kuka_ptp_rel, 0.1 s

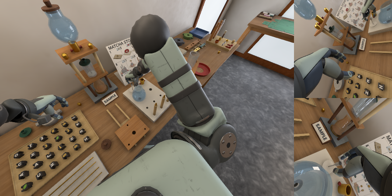R joints 130 -11 -24 103 -42 7 -21, 550 -181 111, 0 0 -100, 87 49 0, 21, tips 13 16 104, 13 63 105, 5 37 63, -8 34 55. L joints 144 52 62 128 60 -5 -34, 443 170 260, 0 -1 -100, -92 39 0, 40, tips 13 -13 104, 20 -66 105, 5 -66 105, -9 -34 56. Torso joints 688. Base. Head -32 57. Camera 114 -36 628, 46 -28 -84, -52 -85 0

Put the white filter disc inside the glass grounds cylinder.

R: GRIP(17.6)
R: SET_thumb({thumb_x 0.0, thumb_y 2.7, thumb_z 0.0})
R: SET_index({index_x 0.0, index_y -2.0, index_z 0.0})
L: GRIP(40.2)
